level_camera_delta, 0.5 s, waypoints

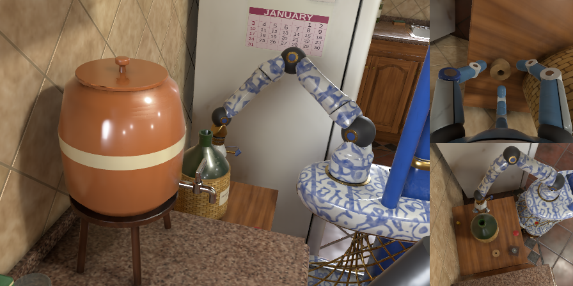R 53 914 1454, -10 99 -7, -39 -10 -92, 61, tips 0 -38 147, 33 19 147, -33 19 147. Base. Camera 959, 4 47 88, 100 -8 0

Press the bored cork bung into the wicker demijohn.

R500508500500500500494t500504500i497498500m504498500 B500500500
